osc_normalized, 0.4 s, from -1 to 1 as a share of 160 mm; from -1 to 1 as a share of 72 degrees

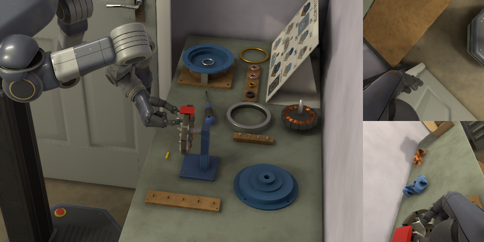R 463 -66 1003, 97 3 -25, -3 -97 -25, 6, tips 15 32 124, 15 62 125, 7 45 63, -10 43 57, -22 41 51. L 188 423 742, -71 19 -68, -69 1 73, 96, tips 15 12 123, 21 -106 124, 4 -106 125, -12 -107 122, -28 -104 102. Base. Camera 719 -1451 2082, -14 78 -61, 99 17 0

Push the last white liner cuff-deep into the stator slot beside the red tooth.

[-0.055, -0.002, 0.009, -0.002, -0.048, -0.020, 0.81, -0.004, -0.036, 0.004, -0.003, 0.038, 0.006, 0.000, 0.000, 0.009, 0.000, 0.000, 0.000, 0.000, 0.000, 0.000, 0.000, 0.000, 0.000, 0.000, 0.000, 0.000, -1.00, 0.000, 0.000, 0.000, 0.000, 0.000, 0.000, 0.000, 0.000, 0.000, 0.000, 0.000, 0.000, 0.000, 0.000, 0.000, 0.000, 0.000, 0.000]
